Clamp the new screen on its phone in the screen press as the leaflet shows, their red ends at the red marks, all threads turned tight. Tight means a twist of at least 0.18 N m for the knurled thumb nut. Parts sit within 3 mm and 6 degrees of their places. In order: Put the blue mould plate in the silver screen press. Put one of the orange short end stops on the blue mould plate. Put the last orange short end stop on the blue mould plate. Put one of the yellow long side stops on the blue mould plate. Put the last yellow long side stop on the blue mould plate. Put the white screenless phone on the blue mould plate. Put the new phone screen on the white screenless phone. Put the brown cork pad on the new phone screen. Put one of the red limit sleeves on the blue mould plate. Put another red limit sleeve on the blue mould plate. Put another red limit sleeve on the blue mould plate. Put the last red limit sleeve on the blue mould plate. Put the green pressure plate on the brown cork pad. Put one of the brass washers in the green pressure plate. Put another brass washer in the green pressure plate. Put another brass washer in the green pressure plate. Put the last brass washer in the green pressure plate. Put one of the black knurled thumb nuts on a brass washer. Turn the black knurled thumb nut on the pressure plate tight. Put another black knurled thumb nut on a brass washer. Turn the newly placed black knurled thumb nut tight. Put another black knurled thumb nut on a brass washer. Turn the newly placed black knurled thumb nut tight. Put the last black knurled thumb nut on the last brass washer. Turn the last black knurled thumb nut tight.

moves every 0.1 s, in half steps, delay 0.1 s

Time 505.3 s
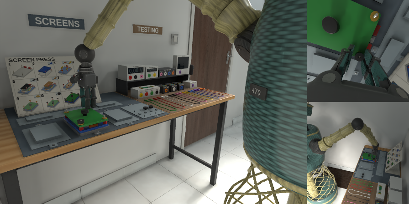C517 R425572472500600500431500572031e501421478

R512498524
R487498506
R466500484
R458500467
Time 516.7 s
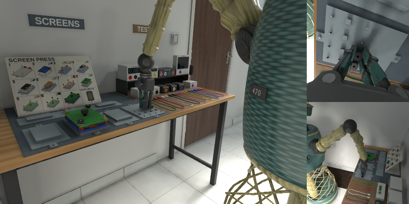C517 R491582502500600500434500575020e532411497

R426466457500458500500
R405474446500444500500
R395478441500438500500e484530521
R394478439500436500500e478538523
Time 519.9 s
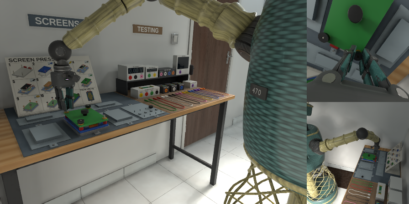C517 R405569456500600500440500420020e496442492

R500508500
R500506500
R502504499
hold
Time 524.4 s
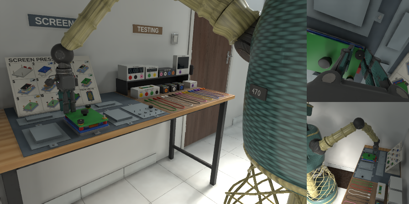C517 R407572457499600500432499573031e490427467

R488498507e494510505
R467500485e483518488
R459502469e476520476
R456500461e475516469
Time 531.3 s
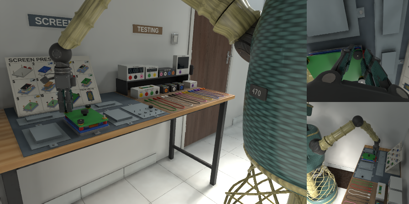C517 R405571456500600500472500596029e487425458

R560478533500490500500
R584486550500488500500
R596496559500488500500
R601500558500486500500
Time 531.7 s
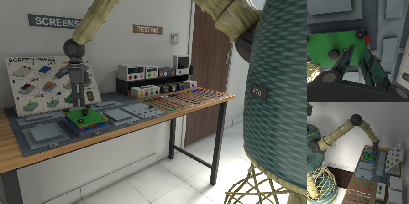C517 R420567464500600500466500594029e496418464

R599500556502486499500
R602504559502486499500
R601510558500486497500
R601514558500486497500
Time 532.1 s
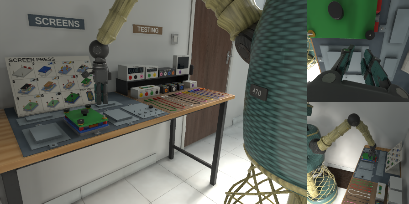C517 R439567475499600500457500590029e508411474

R600516560502488499500e554490551
R600514560500488500500e556490550
R601514558500486500500e554492544
R601514558502486499500e554494541
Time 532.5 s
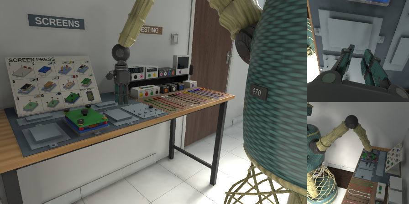C517 R461571488499600499448500585029e521409486

R601514558502486499500
R596514556502488499500
R588512552502488499500
R571510543500490497500
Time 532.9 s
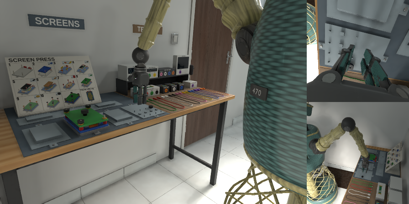C517 R486575501499600499439500579029e534407495

R558508533502492499500
R540506524502494499500
R525502515
R513500507
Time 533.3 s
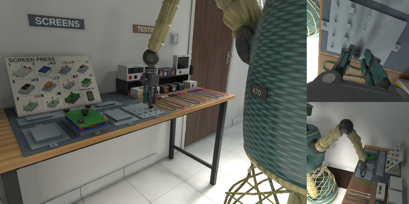C517 R497576508500600499434500575029e542407500

hold
hold
hold
hold
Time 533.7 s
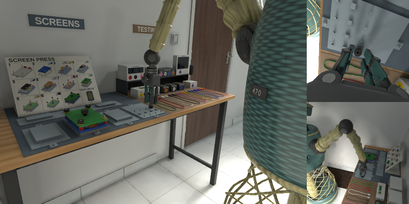C517 R498577509500600500434500575029e543407500

R499508498
R499518498
R499524498
R499522498
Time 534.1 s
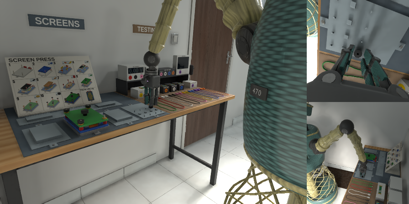C517 R498579509500600500434501575029e541409501

R502516499
R502510499
hold
hold
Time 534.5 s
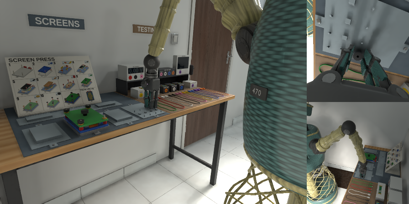C517 R498583508500600500434500575029e537411501

hold
R500498500500500500470
hold
hold
hold
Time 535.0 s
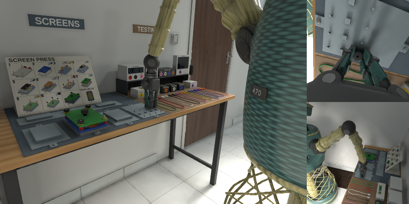C517 R498583509500600500434501575021e537411501

R499492496500498500500
R498478494500496500500
R486468476501482502500
R462466443501460502500
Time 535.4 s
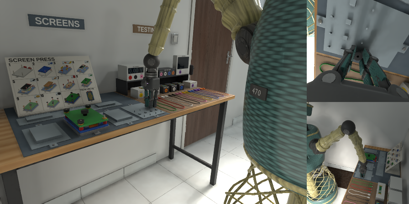C517 R498581508501600500433501574020e539410501

R446470417502440499500e491490482
R436478405499428498500e485502491
R432480400497424500500e481508495
R432482400498424501500e477514500
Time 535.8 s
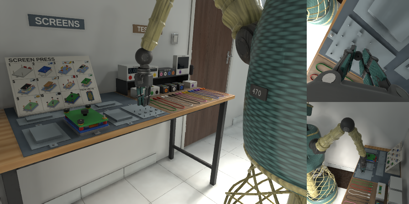C517 R487575492501600501409500541020e536407496

R431482399498424501500e475518504
R431480399498424501500e471524505
R433482398498422501500e468528505
R432482400498424501500e461532503
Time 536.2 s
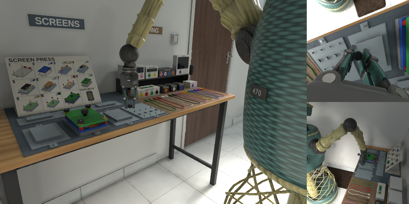C517 R472570471501600501401501484020e529410495

R436484405497430500500
R443486417497436500500
R455492431498448501500
R463500445498458501500
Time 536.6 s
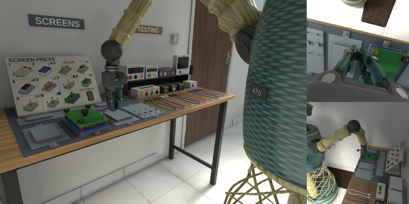C517 R458567451501600501424501435020e520417494

R475506459498470501500
R484506474498482501500
R492502486498490501500
hold
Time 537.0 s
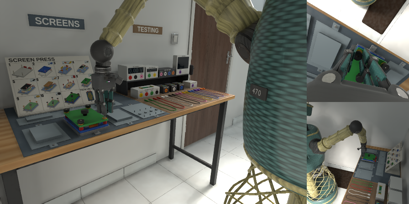C517 R451568442500600501441501419020e513420491

hold
hold
hold
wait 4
R502502499
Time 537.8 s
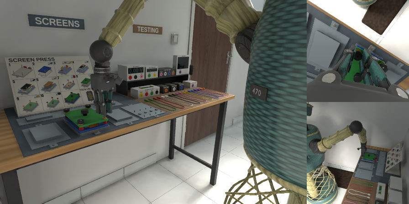C517 R451568441500600500443500418020e513420491

R502504499
R500506500
R500506500
R500508500
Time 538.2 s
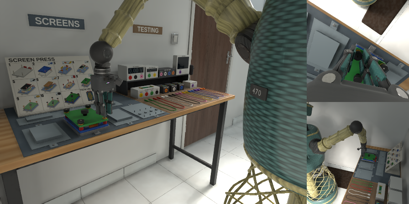C517 R451569441500600500443500418020e513421491

R502508499
R502508499e496506501
R500506500e496506501
R500504500e497504500
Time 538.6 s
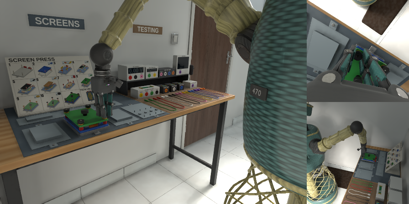C517 R451571441500600500443500418020e511422491

R502504499e496502498
Re497502500
hold
hold
R502504499502548499500
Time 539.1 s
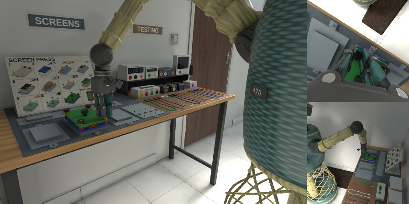C517 R451571441500600500443500418020e511422491

R502504499500596500500
R502504499500614500500e482458424
R502504499502618499500
R502504499502618499500
